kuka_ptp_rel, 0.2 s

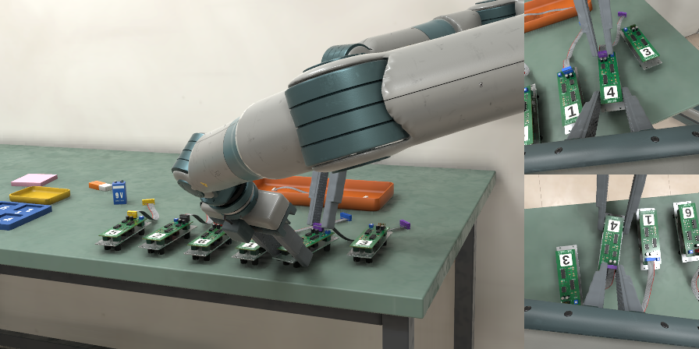R joints 81 11 -92 79 -93 65 -17, 657 100 49, 3 34 -94, 100 -9 0, 17. L joints 75 45 -96 76 131 -58 96, 659 194 21, -6 -71 -70, -100 9 0, 39. Torso joints 668. Camera 44 1191 446, 54 -81 -24, -84 -54 -4

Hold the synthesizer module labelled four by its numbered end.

R: PTP_REL {A1 -0.13, A2 0.11, A3 0.25, A4 -0.14, A5 0.35, A6 -0.04, A7 -0.23}
R: GRIP(29.9)
L: PTP_REL {A1 -0.13, A2 0.00, A3 0.07, A4 -0.06, A5 0.06, A6 0.03, A7 -0.21}
L: GRIP(51.2)
